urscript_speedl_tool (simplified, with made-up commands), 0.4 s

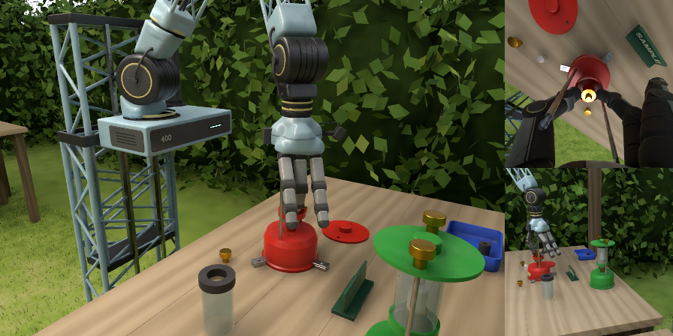R 85 287 682, 0 100 1, 13 1 -99, 25, tips 0 -26 176, 30 109 169, 0 22 178, -30 115 164. Camera 426, 0 31 95, 100 0 0

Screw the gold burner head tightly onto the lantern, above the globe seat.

speedl(in_tool([0.003, -0.003, -0.001, 0.00, -0.02, -1.90]), a=5)
rq_move(206)
set_thumb([0.000, -0.008, -0.002])
set_index([0.000, 0.013, -0.008])
set_middle([0.000, 0.008, -0.001])
set_ring([0.000, 0.005, -0.002])
